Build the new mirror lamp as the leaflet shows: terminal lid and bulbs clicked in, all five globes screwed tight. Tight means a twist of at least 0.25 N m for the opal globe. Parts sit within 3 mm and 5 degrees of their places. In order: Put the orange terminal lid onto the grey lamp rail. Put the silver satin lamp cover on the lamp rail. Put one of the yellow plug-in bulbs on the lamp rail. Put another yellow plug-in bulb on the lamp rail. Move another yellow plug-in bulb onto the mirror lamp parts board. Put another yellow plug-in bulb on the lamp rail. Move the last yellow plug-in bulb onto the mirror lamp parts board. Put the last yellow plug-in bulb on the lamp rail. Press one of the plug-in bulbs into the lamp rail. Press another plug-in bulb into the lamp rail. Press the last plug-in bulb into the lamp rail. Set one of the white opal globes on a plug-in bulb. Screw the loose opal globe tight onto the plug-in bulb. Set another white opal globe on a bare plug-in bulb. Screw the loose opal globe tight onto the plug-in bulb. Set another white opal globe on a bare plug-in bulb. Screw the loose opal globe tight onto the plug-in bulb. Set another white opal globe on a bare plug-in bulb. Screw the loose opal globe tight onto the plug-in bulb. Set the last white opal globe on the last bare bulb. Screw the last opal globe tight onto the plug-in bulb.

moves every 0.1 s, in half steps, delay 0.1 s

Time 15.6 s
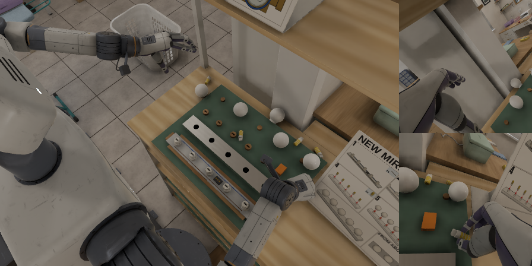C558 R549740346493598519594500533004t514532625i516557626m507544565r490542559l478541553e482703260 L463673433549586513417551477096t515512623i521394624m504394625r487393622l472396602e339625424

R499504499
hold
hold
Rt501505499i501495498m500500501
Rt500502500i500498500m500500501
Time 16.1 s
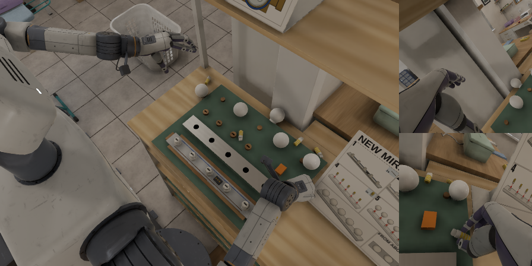C558 R549741346494598519594500533003t515532624i516557626m507544565r490542559l478541553e481703260 L463673433549586513417551477096t515512623i521394624m504394625r487393622l472396602e339625424

Rt500499500i500501500m500500499
Rt500496500i500503500m500500499
Rt500494500i499505500
Rt500492500i499510499m500499503r500500502l500499502
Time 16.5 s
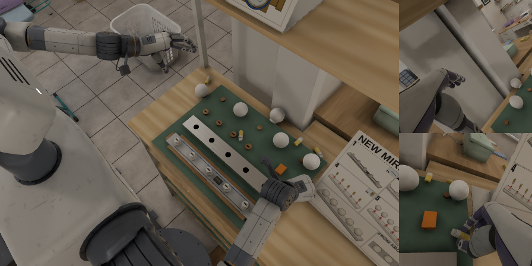C558 R549741346493598519594500533006t515531624i516560626m507544565r490542559l478541553e481703260 L463673433549586513417551477096t515512623i521394624m504394625r487393622l472396602e339625424

Rt501492500i499510499m500498504l501498503
Rt500493500i499509499m500500507r500497504l501498503
Ri500501500r500498504l501499503
R501500501t500497500i500498501
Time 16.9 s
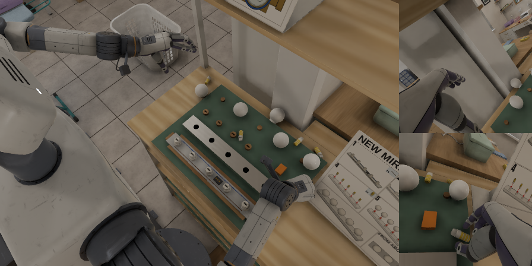C558 R549741346493598519594500533018t515524624i515570625m507543570r490541562l479538556e481703260 L463673433549586513417551477096t515512623i521394624m504394625r487393622l472396602e339625424

Rm500500502r500500502
Rt500499500i500498500m500500502r500500502l500500501
R500498500t500502500i500497499l500501502
R500486500t501508499i501492498m499500500r500501500l500501500
R500468500t501513498i502489497m500500497r500500497l501501498
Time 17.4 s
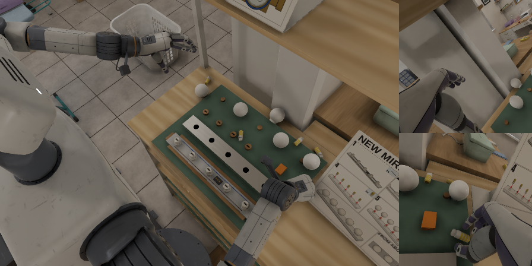C558 R549741346493598518594500533018t515522624i515567625m507543574r490540565l479539559e481703260 L463673433549586513417551477096t515512623i521394624m504394625r487393622l472396602e339625424

R500450500t501513497i502489497r500500497
R500434500t499498501i499503501m500500501r500500501l500500501
R500416500t499494502i498509503r500500502
R500408500
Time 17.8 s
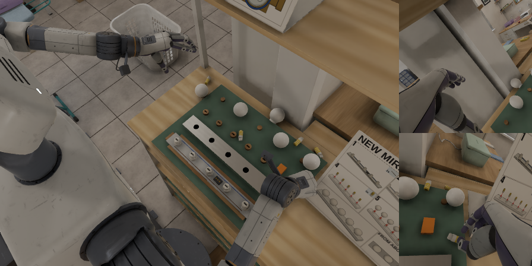C558 R549731346494598519594500533001t516534622i517557623m507543571r490540563l479539557e483703261 L463672433549586513417551477096t515512623i521394624m504394625r487393622l472396602e339625424

R500422500m500500501r500500501e530492514
R501442501i500502500r500500501e526492510
R500468500e515496508
R500490500e504500504
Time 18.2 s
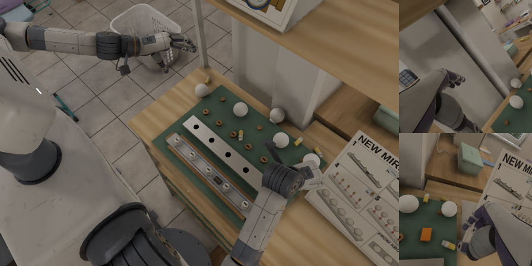C558 R549715346494598519594500533013t515527624i515566626m506543574r490540566l478539559e489701263 L463672433549586513417551477096t515512623i521394624m504394625r487393622l472396602e339625424

Re501500501
hold
hold
Rt500496501i500506501m500500504
Rt500484502i501516502m499505523
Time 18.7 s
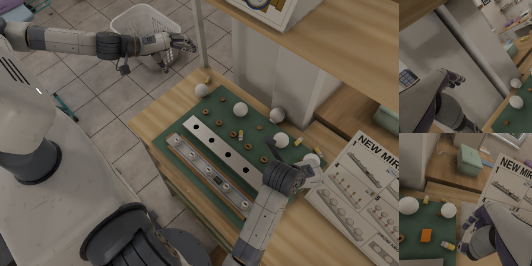C558 R549713346493598519594500533013t515527625i515567626m506543574r490540566l478539559e489701264 L463672433549586513417551477096t515512623i521394624m504394625r487393622l472396602e339625424

Rt500475501i504528501m498528544
Rt500467498i506528499m498554545
Ri506520498m500555528
Rt500485497i505511498m503537508
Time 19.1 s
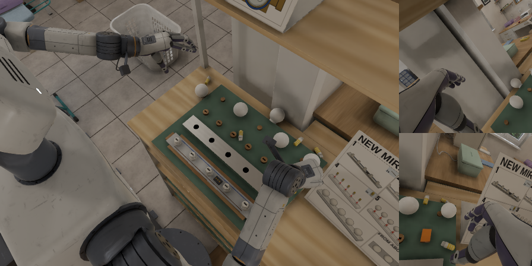C558 R549714346493598519594500533076t515497625i520597627m504580624r490540566l478539559e489701264 L463673433549586513417551477096t515512623i521394624m504394625r487393622l472396602e339625424

Ri503506498m502516499
Rm501506499
Rt500505501i500495500m500495499
R496504504500486494500t500511501i500485501m500488500
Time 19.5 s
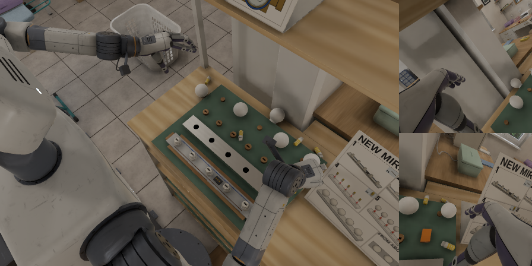C558 R549714346493598519594500533096t515488623i524605624m506606625r490540566l478539559e489701264 L463673433549586513417551477096t515512623i521394624m504394625r487393622l472396602e339625424

R492508509498468487500t500515501i500485501m500488500
R489512512498450482500t500512500i500488500m500488500
R487516515496436478500t500511500i500489500m500488500
R482520516496426472500t500512500i500488500m500488500
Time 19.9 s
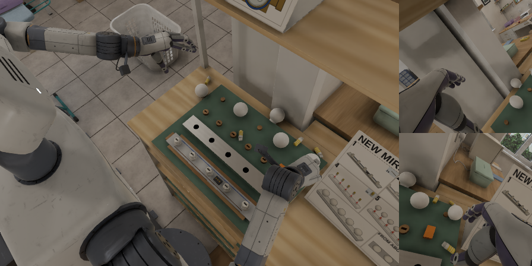C558 R547715348499599516582492557070t515504624i523588625m506590625r490540566l478539559e491700258 L463673433549586513417551477096t515512623i521394624m504394625r487393622l472396602e339625424

R480522519497420470500t500513500i500488500m500488500
R478524518497416470500t500511500i500495500m500489500
R481522518496416472500t500503500i500495500m500495500
R481522518494418471500t500502500m500496500
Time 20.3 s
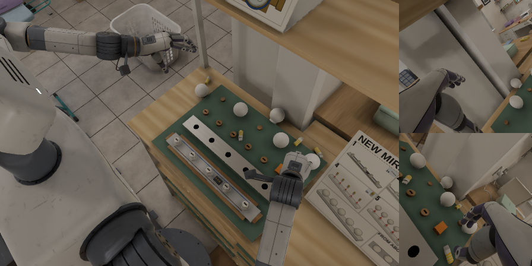C558 R543720352512598515534482592043t515518624i524576625m506575625r490540566l478539559e502692246 L463672433549586513417551477096t515512623i521394624m504394625r487393622l472396602e339625424

R481522518496418469500t500499500i500499500m500499500
R481522518497418470500t500506499i500498499m500496499r500500499
R482522516496418472500t500502500i500499500m500499500r500499500e552462517
R484520515496424475500t500507499i500496499m500497499r500500499l501500499e537476528
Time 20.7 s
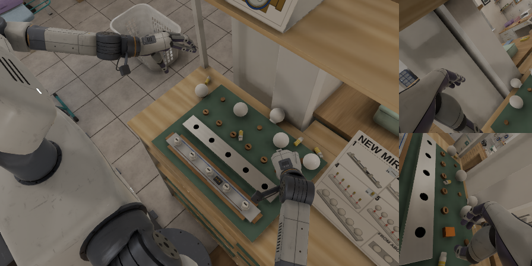C558 R540725356523595521472486595037t515520624i524573625m506572625r490540566l478539559e516681244 L463673433549586513417551477096t515512623i521394624m504394625r487393622l472396602e339625424

R485516513496432478500t500499500i500501500m500501500r500500501l501500500
R491512510498450482500t500499500
R493508507499464489500m500502501l500500501
R496504504500482494500
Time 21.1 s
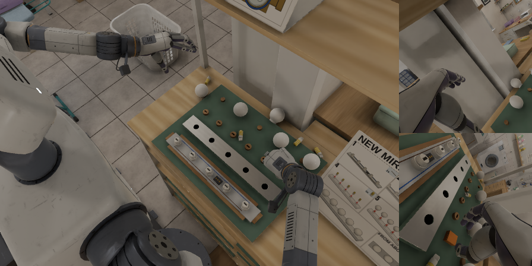C558 R537728358527592530433495574037t515521624i524573625m506572625r490540566l479539559e522678249 L463673433549586513417551477096t515512623i521394624m504394625r487393622l472396602e339625424

R499502501
hold
hold
R506508508488500511500
R515516516476498521500
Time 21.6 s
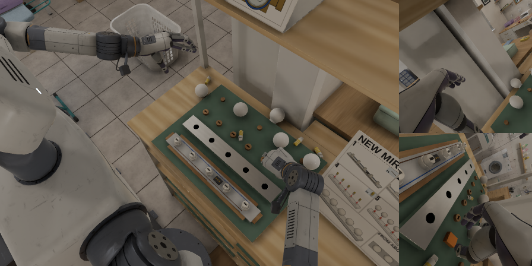C558 R537728359527591531430496571038t515521624i524573625m506573625r490540566l479539560e523677251 L463673433549586513417551477096t515512623i521394624m504394625r487393622l472396602e339625424

R523520526466498529500
R524524527462500530500
R518528522469500526500
R512532514478500518500
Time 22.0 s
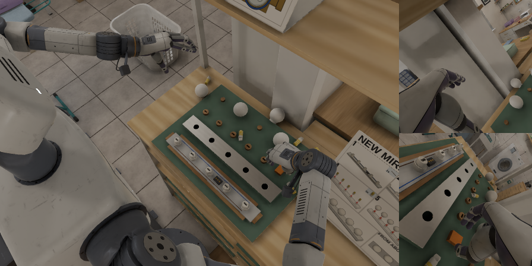C558 R540733362508599510429499571038t515521624i524573625m506573625r490540566l479539560e527677268 L463673433549586513417551477096t515512623i521394624m504394625r487393622l472396602e339625424

R503534506489500509500
R501532501496500502500t500506501i500495501m500494500
R501522499t500512501i500489501m500488500
Rt500511500i500489500
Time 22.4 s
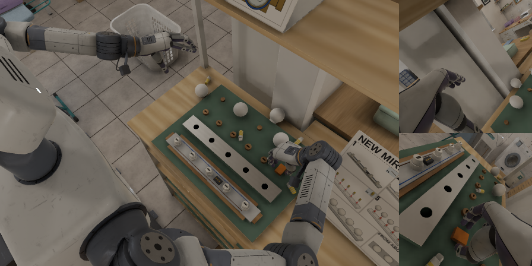C558 R541740364500600500429500571036t515521624i524573625m506572626r490540566l479539560e526677278 L463672433549586513417551477096t515512623i521394624m504394625r487393622l472396602e339625424

R500502500t500506498i500496499m500496499r500500499
Rt501513496i499496498m500495497r500500497l500500498
Rt502521493i499493497m500492496
R500496500i499491497m500490496r500500497l501500497
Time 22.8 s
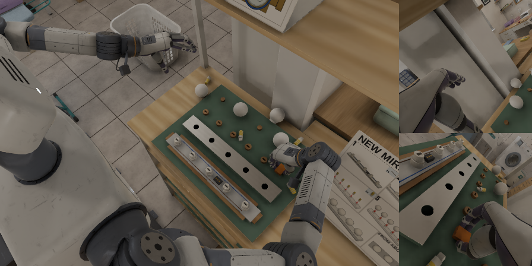C558 R541741364500600500429500571022t515528625i524565626m506565626r490540566l479539560e526677278 L463673433549586513417551477096t515512623i521394624m504394625r487393622l472396602e339625424

R500484500r500500497
R500470500r500500497l501501498
R500464500r500500497l501500498
R500468500r500500497l500500498
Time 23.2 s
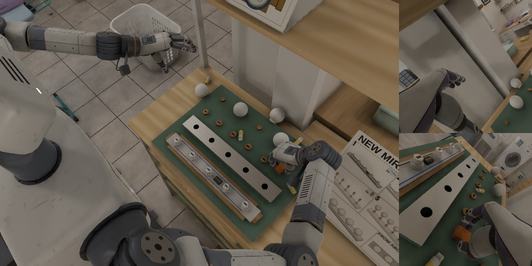C558 R541738364500600500429500571020t515530624i524565625m507565625r490540562l479540556e527676277 L463673433549586513417551477096t515512623i521394624m504394625r487393622l472396602e339625424

R501480501
Rr500501497l500500498
R500500500
Rl500501498
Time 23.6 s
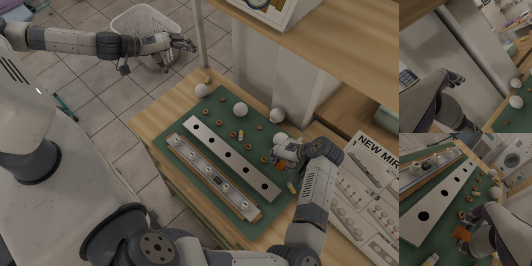C558 R541733364500600500429500571020t515530624i524565625m507565625r490540559l479540554e528675276 L463673433549586513417551477096t515512623i521394624m504394625r487393622l472396602e339625424

hold
Rm499490496r499501499
R489498498500490500500
R469496496500474500500r500501499l500501499
R442494493500452500500
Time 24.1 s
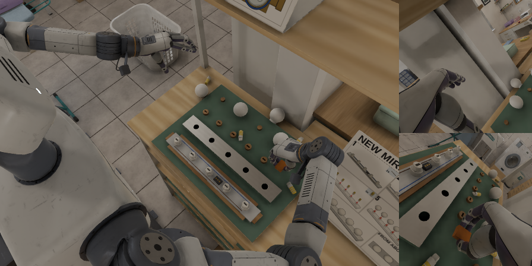C558 R540733364500600500428500569020t515530624i524565625m506564625r490541557l478541552e528675276 L463673433549586513417551477096t515512623i521394624m504394625r487393622l472396602e339625424

R417492487499432501500
R399490487500418503500r499502499
R390490484500408503500
R387490484500406500500
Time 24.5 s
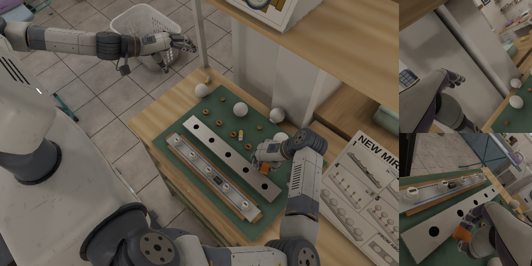C558 R525732361500600500405500530020t515530624i524565625m506564625r490542556l478542551e527675281 L463673433549586513417551477096t515512623i521394624m504394625r487393622l472396602e339625424

R387488484500406500500e490498550
R392488483499410501500e487498553
R400488485499416501500e489490557
R416496489499430501500e493484553
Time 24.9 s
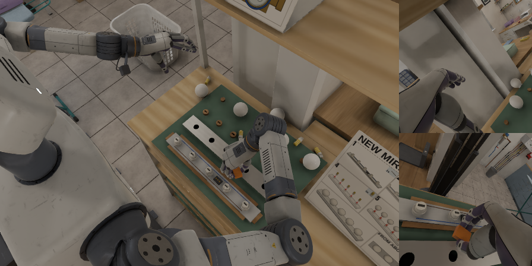C558 R501729358500600501407500464020t515530624i524565625m506564625r489543556l478542551e525676290 L463673433549586513417551477096t515512623i521394624m504394625r487393622l472396602e339625424

R443508492499452501500e495486541
R467522495499472501500e499488528
R486532498e499492516
R497528500
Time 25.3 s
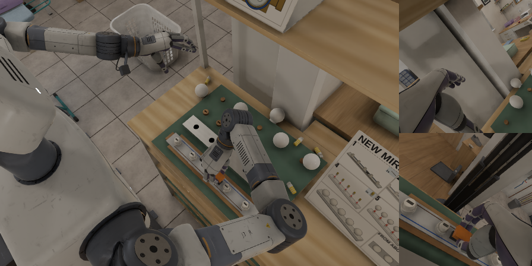C558 R488731356500600500427500432020t515530624i524565625m506564625r489543556l478542551e524673299 L463673433549586513417551477096t515512623i521394624m504394625r487393622l472396602e339625424

R500514500
hold
hold
R500502500
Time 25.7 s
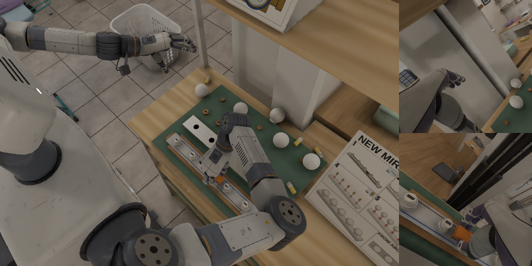C558 R488734356499600500427499431020t515530624i524565625m506564625r489543556l478542551e523673300 L463672433549586513417551477096t515512623i521394624m504394625r487393622l472396602e339625424

R500508500501500501500
R500512500
R500512500
R500510500
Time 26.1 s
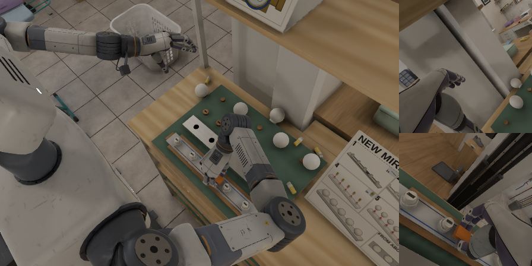C558 R488736356498600500427499431020t515530624i524565625m506564625r489543556l478542551e523673300 L463673433549586513417551477096t515512623i521394624m504394625r487393622l472396602e339625424

R500512500
R500496500
hold
R501494501
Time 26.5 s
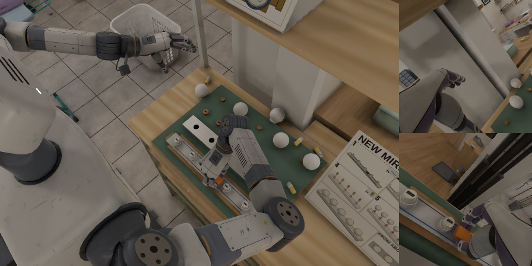C558 R487736356499600500428499431020t515530624i524565625m506564625r489543556l478542551e522674300 L463673433549586513417551477096t515512623i521394624m504394625r487393622l472396602e339625424

hold
hold
hold
R499496501
R499492501
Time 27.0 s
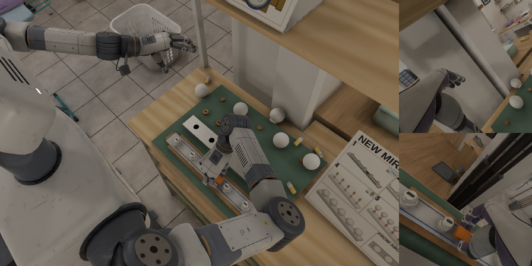C558 R487736356499600500428499431020t515530624i524565625m506564625r489543556l478542551e523673300 L463673433549586513417551477096t515512623i521394624m504394625r487393622l472396602e339625424

hold
hold
hold
R500502500
R500506500
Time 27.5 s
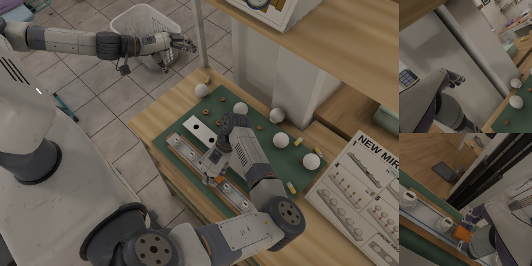C558 R487735356499600500427499431020t515530624i524565625m506564625r489543556l478542551e523673300 L463673433549586513417551477096t515512623i521394624m504394625r487393622l472396602e339625424

R500508500
R500508500
R500510500
R500500500
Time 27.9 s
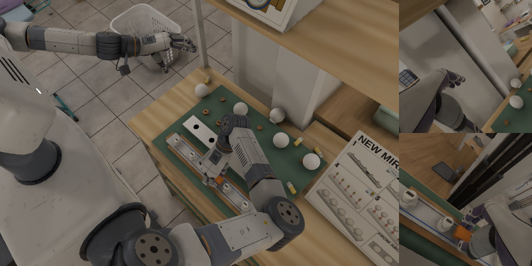C558 R487737356498600500428499431020t515530624i524565625m506564625r489543556l478542551e523673300 L463672433549586513417551477096t515512623i521394624m504394625r487393622l472396602e339625424

hold
hold
hold
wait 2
R501496501
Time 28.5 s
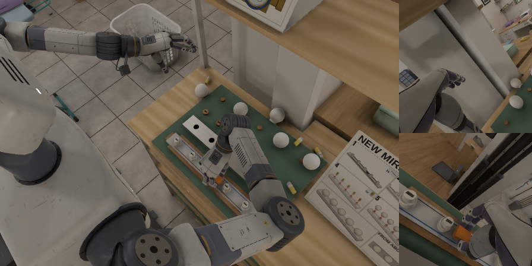C558 R487736356499600500428499431020t515530624i524565625m506564625r489543556l478542551e522674300 L463672433549586513417551477096t515512623i521394624m504394625r487393622l472396602e339625424

R501492501
R501492499
R501496496
hold
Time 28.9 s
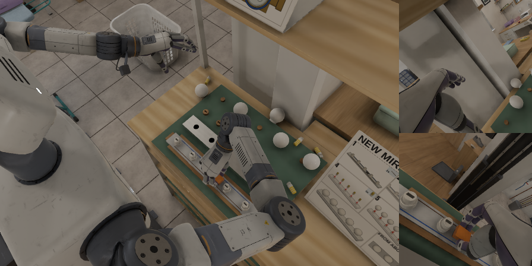C558 R488735356499600500427499431020t515530624i524565625m506564625r489543556l478542551e523673300 L463673433549586513417551477096t515512623i521394624m504394625r487393622l472396602e339625424

R501500499
hold
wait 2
R500504500
R500508500
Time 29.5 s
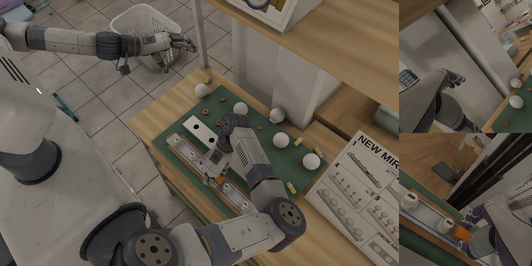C558 R488735356499600500427499431020t515530624i524565625m506564625r489543556l478542551e523673299 L463673433549586513417551477096t515512623i521394624m504394625r487393622l472396602e339625424

R500510500
R500510500
R500500500
hold
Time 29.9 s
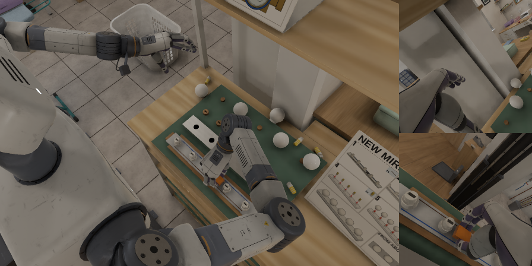C558 R488736356498600500428499431020t515530624i524565625m506564625r489543556l478542551e523673299 L463672433549586513417551477096t515512623i521394624m504394625r487393622l472396602e339625424

hold
hold
hold
hold
R500496503
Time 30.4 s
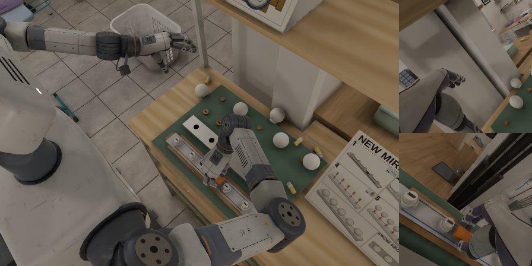C558 R488736356499600500428499431020t515530624i524565625m506564625r489543556l478542551e523673299 L463673433549586513417551477096t515512623i521394624m504394625r487393622l472396602e339625424

R500494506
R500494503
hold
hold
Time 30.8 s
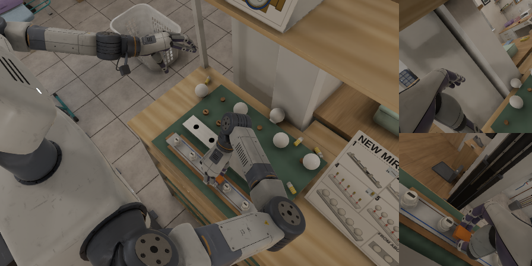C558 R488735356499600500427499431020t515530624i524565625m506564625r489543556l478542551e523673300 L463673433549586513417551477096t515512623i521394624m504394625r487393622l472396602e339625424

hold
R500502500
R499506501
R499508501
R500510500
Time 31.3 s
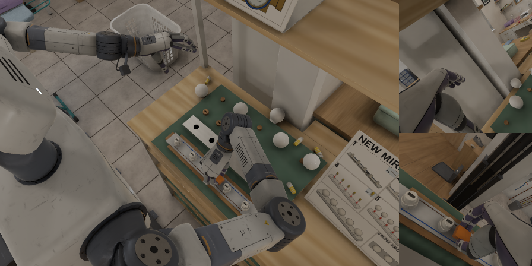C558 R488735356499600500427499431020t515530624i524565625m506564625r489543556l478542551e523673300 L463672433549586513417551477096t515512623i521394624m504394625r487393622l472396602e339625424

R501510499
R500500500
R500498500
hold
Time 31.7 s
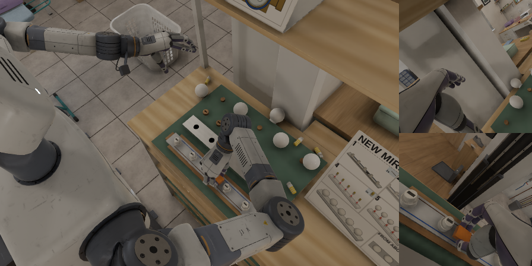C558 R488736356498600500428499431020t515529624i524564625m506564624r489543556l478542551e522674300 L463672433549586513417551477096t515512623i521394624m504394625r487393622l472396602e339625424

hold
hold
hold
R501496499
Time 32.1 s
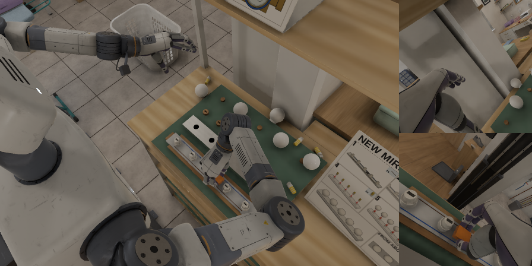C558 R488736356499600500428499431020t515529624i524565625m506564625r489543556l478542551e523674300 L463673433549586513417551477096t515512623i521394624m504394625r487393622l472396602e339625424

R501494499
R499494499
R496498499
hold
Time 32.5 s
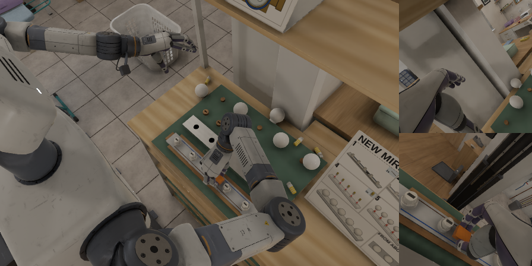C558 R488735356499600500427499431020t515529624i524565625m506564625r489543556l478542551e523673300 L463673433549586513417551477096t515512623i521394624m504394625r487393622l472396602e339625424

R499500499
Rt501520493i499493498
hold
hold
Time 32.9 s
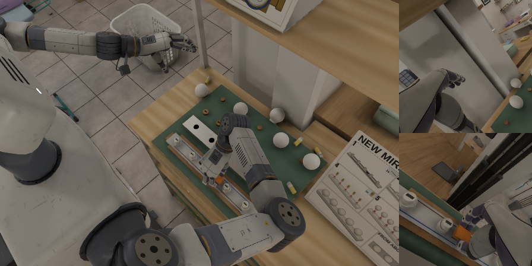C558 R487735356499600500427499431020t515530624i524565625m506564625r489543556l478542551e523673299 L463673433549586513417551477096t515512623i521394624m504394625r487393622l472396602e339625424

R500504500
R500508500
R500510500
R500508500
